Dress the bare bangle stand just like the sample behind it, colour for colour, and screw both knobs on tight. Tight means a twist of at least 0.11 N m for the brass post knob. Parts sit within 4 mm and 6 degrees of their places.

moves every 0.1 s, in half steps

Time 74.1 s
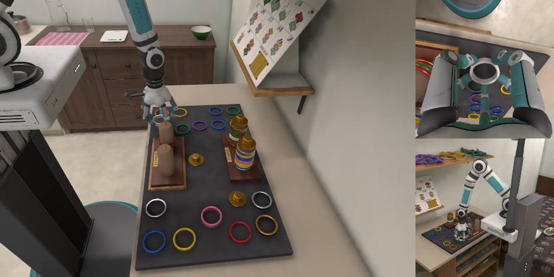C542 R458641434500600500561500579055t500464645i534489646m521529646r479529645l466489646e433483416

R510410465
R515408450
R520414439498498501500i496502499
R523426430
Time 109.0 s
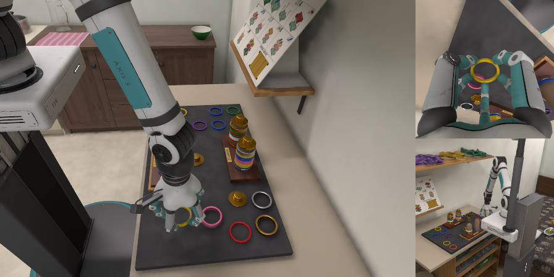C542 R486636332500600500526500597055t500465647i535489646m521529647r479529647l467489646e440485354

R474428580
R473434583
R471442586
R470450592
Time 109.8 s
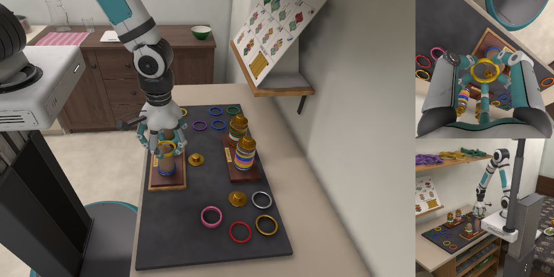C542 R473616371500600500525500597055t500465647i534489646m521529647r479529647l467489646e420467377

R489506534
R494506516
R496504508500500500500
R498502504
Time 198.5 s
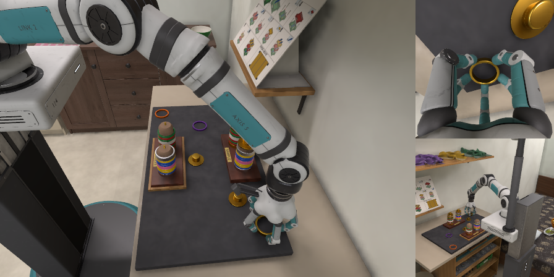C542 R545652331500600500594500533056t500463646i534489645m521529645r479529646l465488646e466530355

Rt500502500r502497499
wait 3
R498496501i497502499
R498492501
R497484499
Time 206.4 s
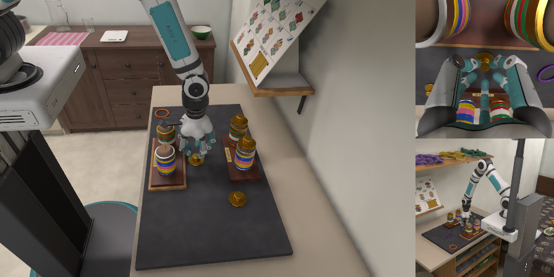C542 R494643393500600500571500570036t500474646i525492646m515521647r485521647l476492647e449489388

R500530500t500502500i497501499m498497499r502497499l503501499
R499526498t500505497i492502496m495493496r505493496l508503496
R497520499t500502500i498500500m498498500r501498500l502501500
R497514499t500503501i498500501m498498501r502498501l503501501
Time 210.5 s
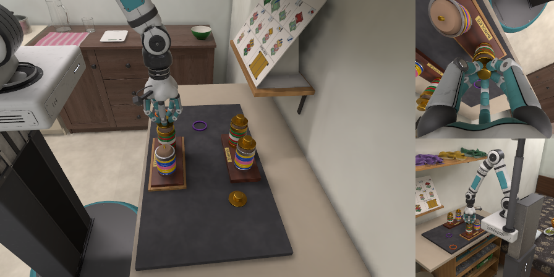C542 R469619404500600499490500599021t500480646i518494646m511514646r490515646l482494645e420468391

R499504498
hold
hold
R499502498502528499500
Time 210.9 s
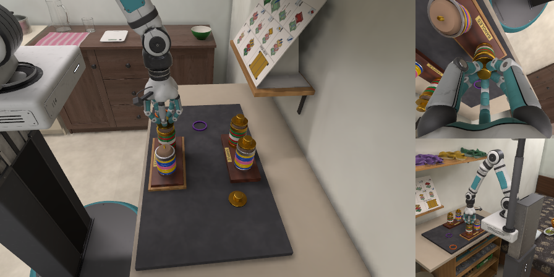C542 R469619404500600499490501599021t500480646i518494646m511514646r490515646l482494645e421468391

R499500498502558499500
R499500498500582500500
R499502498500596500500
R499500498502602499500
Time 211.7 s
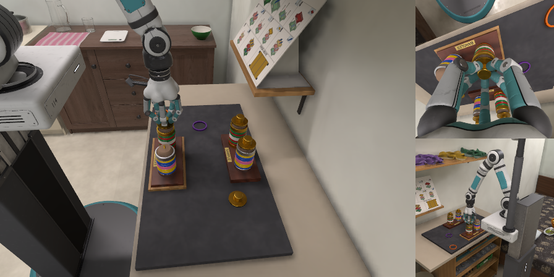C542 R469619404500600500595500531021t500480646i518494646m511514646r490515646l482494645e421468391

R498500497502604499500
R498500497502604499500
R498500497500602500500
R498500497500602500500
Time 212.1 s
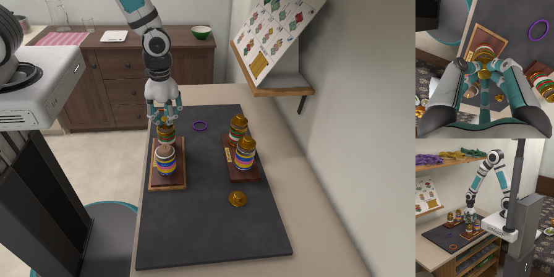C542 R469619404500600500589500454021t500480646i518494646m510514646r490515646l482494645e421468391

R496500498500604500500
R496500498502604499500
R496500498502602499500
R497500499500602500500
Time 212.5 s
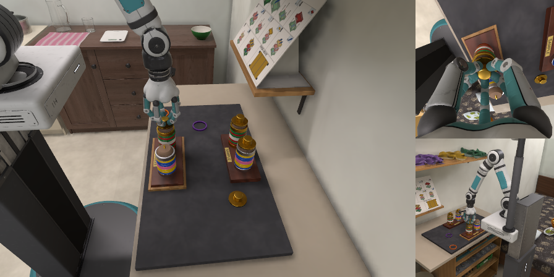C542 R469619404500600500530500405021t500481646i518494646m510514646r490515646l482494645e421468391

R497500499500604500500
R497500499500604500500m490487491r512486490
R497500499500602500500
R497500499502602499500
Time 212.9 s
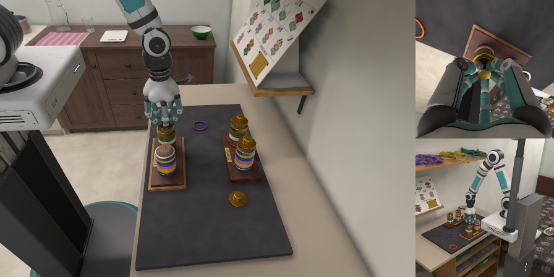C542 R469619404500600500453499412021t500481646i518494646m510514646r490515646l482494645e421468391

R497500499502598499500t500510495i487504493m492490494r509489493l511501495
R497500499500576500500t500504498i496501498m497496498r503496498l504501498
R497500499500550500500t500499500i501500500m500501500r500501500l499500500
R497500499500524500500r500501500
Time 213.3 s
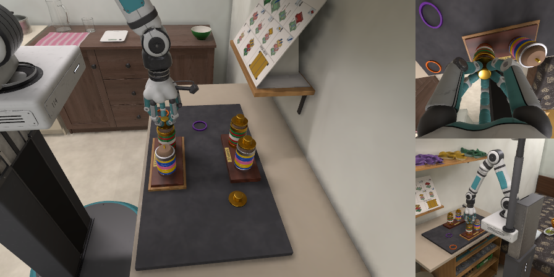C542 R469619404500600500412500452023t500480647i519494646m511515647r490516647l481494645e421468391

R499500498500508500500t500499500m500501500r499501500
Ri500500499l499499500
Rt500497500i502499500m501502500r498502500l497498500
Rt500494499i506498499m504506499r495506499l493497500
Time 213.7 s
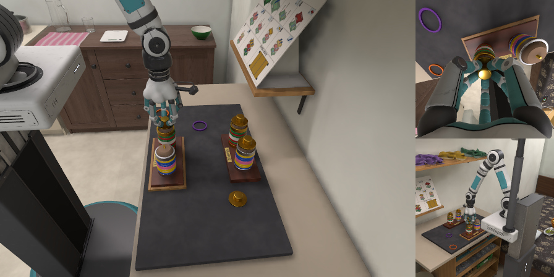C542 R469620404500600500411500455026t500478647i520493646m512517647r489517647l479494645e421468391

R499500498500490500500t500494500i507498500m505507499r495505500l494498501
R499500498500466500500t500497500i504499501m503505500r497504500l496499501
R499498498500440500500m501502501l499500501
R499498498502418499500
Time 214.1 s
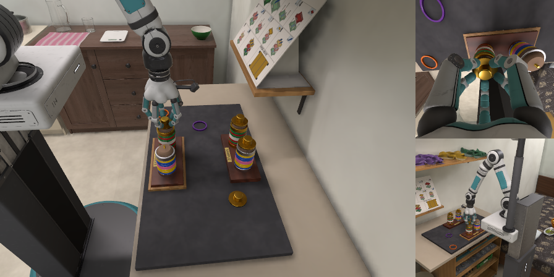C542 R469620404500600500425499434038t500473646i526491647m516523646r485522646l474492646e421468391

R499498498502404499500
R498498497500398500500
R499498498500396500500
R499498498500398500500
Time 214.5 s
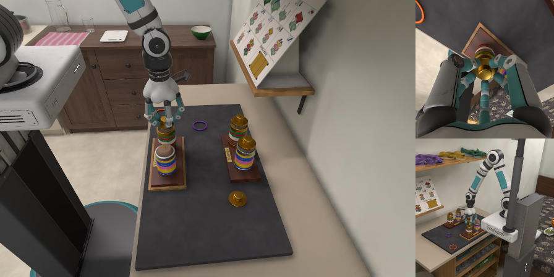C542 R469620404500600500491500400038t500473646i526491647m516522647r485522646l474492647e421468391

R498498497500398500500
R498498497500396500500
R499500498500398500500
R499500498500398500500
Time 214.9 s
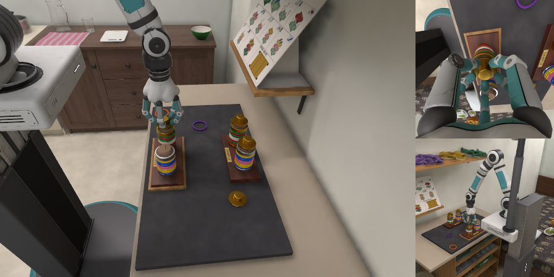C542 R469620404500600500564500423038t500473646i526491647m516522647r485522646l474492647e421468391

R499498498500396500500
R498498497500398500500
R496498498500398500500
R496498498500398500500
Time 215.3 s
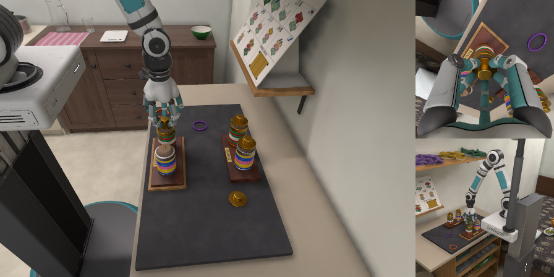C542 R469620404500600500600500491038t500473646i526491647m516522647r485522646l474492647e421468391

R499498498500398500500
R499498498500396500500
R499498498500396500500
R498500497500398500500
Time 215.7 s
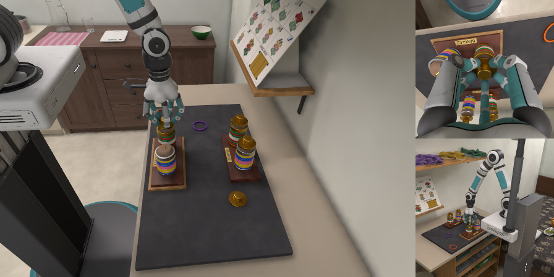C542 R469620404500600500576500565038t500473646i526492647m516522647r485522646l474492647e421468391

R498500497500398500500
R499498498500398500500
R499498498500398500500
R499498498500396500500
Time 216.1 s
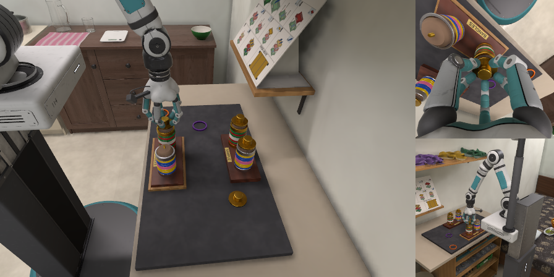C542 R469620404500600500508500600038t500473646i526492647m516522647r485522646l474492647e421468391

R498498497500396500500
R498498497499398498500
R496498498499398498500t500502500i497501500m498497500r501498500l502500500
R497498499500398500500t500502499i496501498m498497498r501497499l503501499
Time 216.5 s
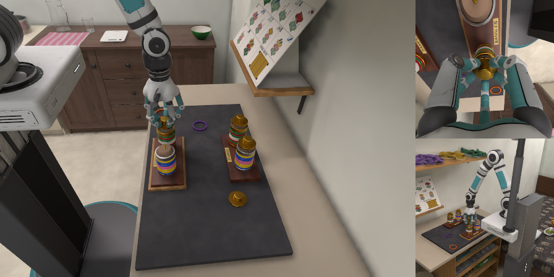C542 R469620404500600500435501576037t500473646i525492647m515522647r485522646l474492647e421468391

R499498498500398500500t500500501i499501500m499499500r500499500l501500500
R499500498500396500500t500500501i499500500m500499500
R498500497500404500500t500504499i495502498m497495498r503496498l505502498
R498498497500430500500t500502499i498500500m499499500r501499500l501500500
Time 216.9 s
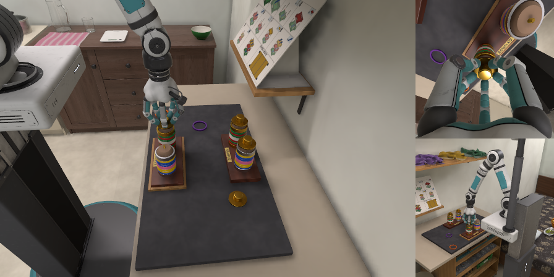C542 R469620404500600500400500510033t500475647i523493646m514519646r485520646l476492646e421468391

R498498497500458500500t500505499i496501500m498497500r502497500l504501500
R499498498500480500500m498498501r501498501
R499498498t500503501i496501501m498497501r502497501l503501501
Rt500504500i501500500m499498500r502497500l504501500
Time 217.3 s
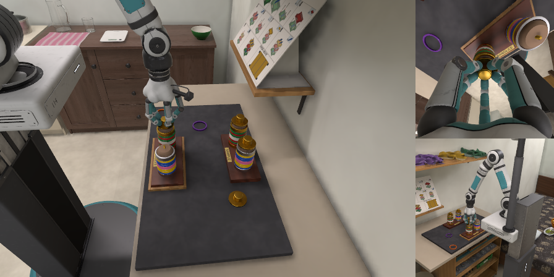C542 R469620404500600500401500489026t500479646i520493647m512517647r487517646l480493646e421468391

Rt500504500m500500499r503496500l504501500
R499500498500508500500t500501500i498501499m499498499r501499500l501500500
R499500498500534500500t500505497i491503496m494492495r505494496l507502496
R498500497502560499500t500508496i486505494m491487493r507490493l511504494
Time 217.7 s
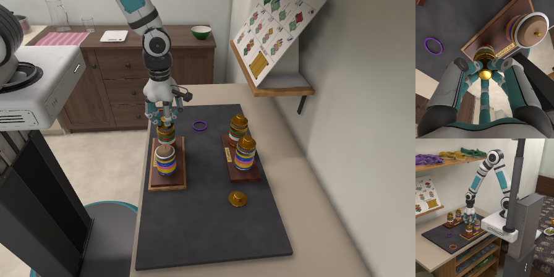C542 R469620404500600499400500501024t500480647i520493647m513517647r489516647l481494647e421468391

R498500497502582499500t500509495i486505493m490487492r508488492l512504493
R499498498500598500500t500509495i486505493m490487492r508488492l513504493
R499498498500602500500t500511494i485506491m489487491r509487491l515505491
R499498498500602500500t500512493i483507490m488485490r510485490l516505490
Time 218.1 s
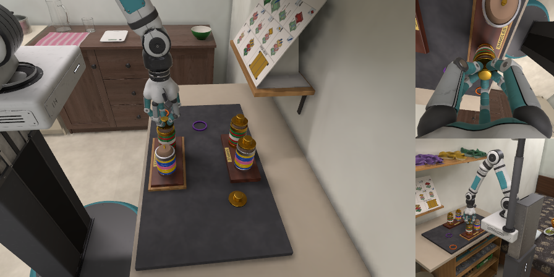C542 R469620404500600500424500565022t500481646i518494646m512515646r489515646l482494646e421468391

R497498499502604499500
R497498499502604499500t500512494
R499498498500602500500m488486490l516506491
R499498498500602500500
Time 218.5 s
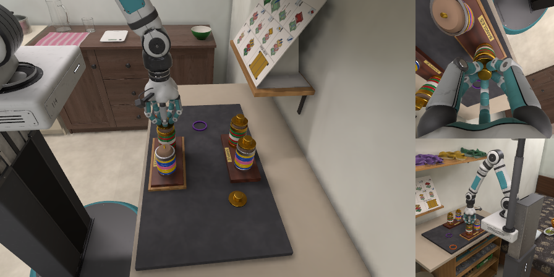C542 R469620404500600500492500600022t500481646i518494646m511515646r489515646l482494646e421468391

R497498499502604499500
R499498498502604499500
R499498498500602500500
R499498498500602500500
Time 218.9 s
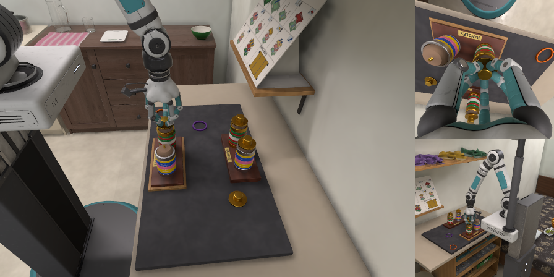C542 R469620404500600500565500576022t500481646i518494646m511515646r489515646l482494646e421468391

R499498498500604500500
R499498498502604499500
R497498499502602499500
R499498498500602500500
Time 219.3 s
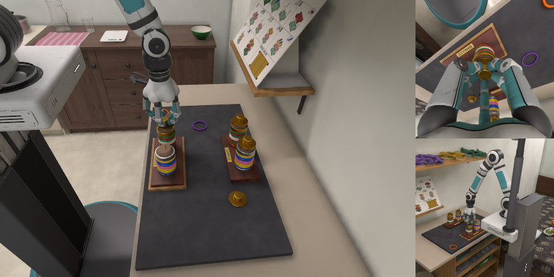C542 R469620404500600500600500507022t500481646i518494646m511515646r488515646l482494646e421468391

R499498498500604500500
R499498498500604500500
R499498498500602500500
R499498498500602500500m488487490
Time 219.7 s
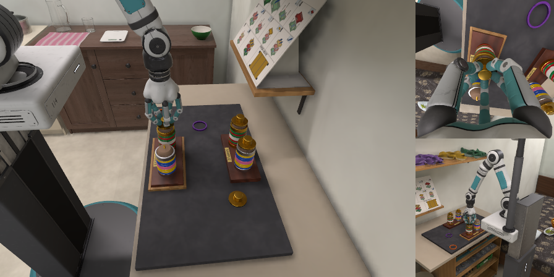C542 R469620404500600500575500434022t500481646i518494646m511515646r488515646l482494646e421468391

R499496498501602497500
R499496498501604497500
R499498498500604500500
R499498498500602500500
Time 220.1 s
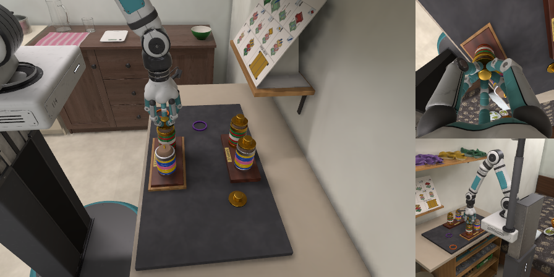C542 R469620404500600500506500400022t500481646i518494646m511516646r488515646l482494646e421468391

R499496498500602500500
R499496498502604499500
R499498498502604499500
R499496498500594500500t500508496i489504494m492491495r508490494l511504494
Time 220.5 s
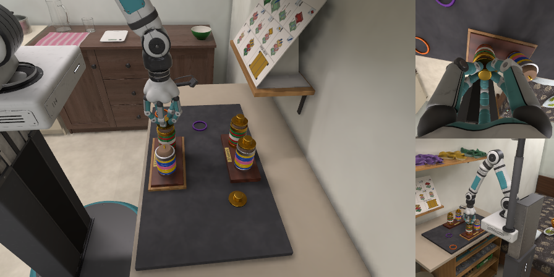C542 R469620404500600500434500425022t500482646i518494646m511516646r488515646l482494646e421468391

R497496499500570500500t500502499i497501499m498498499r502498499l503501499
R497498499500544500500t500499500i501500500m500501500r499500500l499500500
R498498497500520500500r499500500
Rt500499499i500500499m500500499r499500499
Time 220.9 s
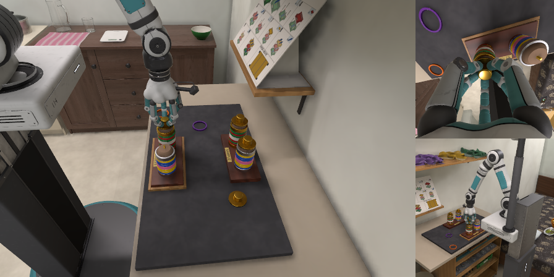C542 R469620404500600500411500455025t500480646i520494647m512517647r487517647l480494647e421468391

Ri501500499m500501499r499500499l499499499
Rt500496499i503499499m502503499r498503499l497499499
Rt500494501i506498500m504505500r496505500l494498500
R497498499500486500500r497505500
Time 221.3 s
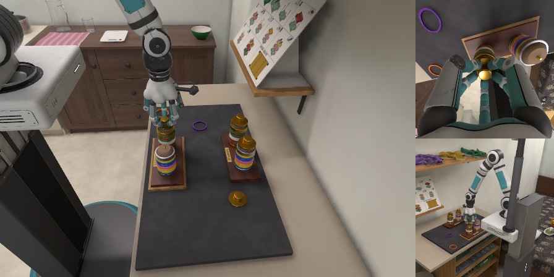C542 R469620404500600500412500453034t500475646i523493646m514520646r485520646l477493646e421468391

R497498499500458500500
R498498497500432500500m501501500r500501500
R498498497500412500500t500499500
R499498498500402500500
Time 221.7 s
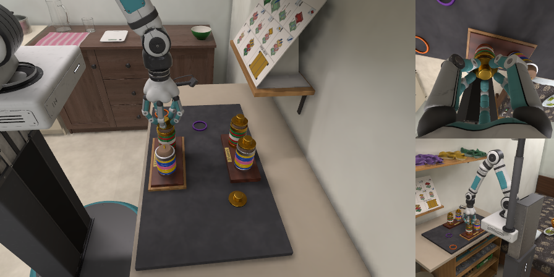C542 R469620404500600499450499413038t500473647i526492646m516522646r484522646l474492646e421468391

R499498498500398500500
R498498497500396500500
R498498497500396500500
R499498498501398502500
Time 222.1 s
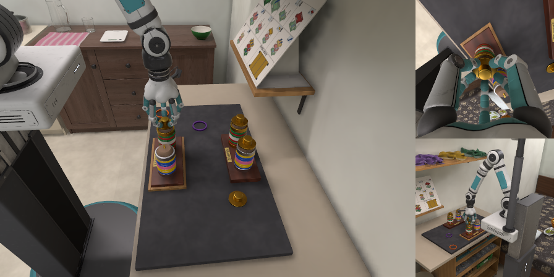C542 R469620404500600499526499404038t500473647i526492646m516522646r484522646l474492646e421468391

R499498498501398502500
R498500497500398500500
R498500497500398500500
R499498498500396500500
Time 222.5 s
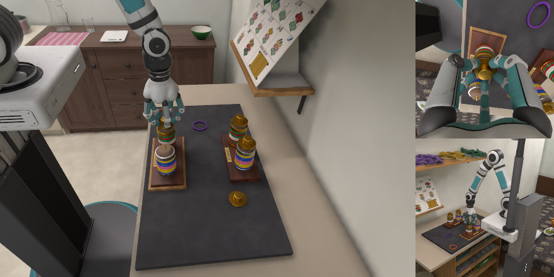C542 R469620404500600500587500450038t500473647i526492646m516522646r484522646l474492646e421468391

R499498498500396500500
R496498498500398500500
R496498498500398500500
R499498498500398500500
